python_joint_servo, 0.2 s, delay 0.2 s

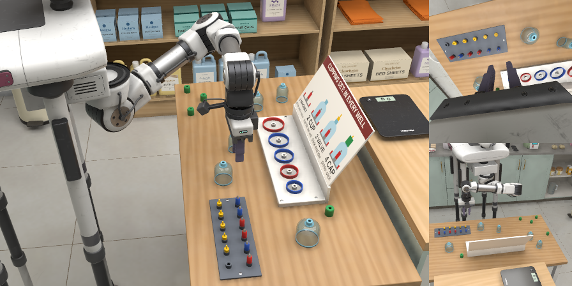R joints -22 109 70 120 63 97 87, 517 -258 186, 0 0 -100, 16 99 0, 26. Torso joints 539. Base. Camera 163 -1193 991, 24 76 -61, 95 -31 -2
arm.servo_j([-0.385, 1.905, 1.216, 2.086, 1.102, 1.696, 1.512])
arm.gripper.move(0.026)
torso.move(0.539)
base.move(0.000, 0.000, 0.000)

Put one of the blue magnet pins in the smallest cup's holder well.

arm.servo_j([-0.373, 1.791, 1.399, 2.187, 1.294, 1.577, 1.526])
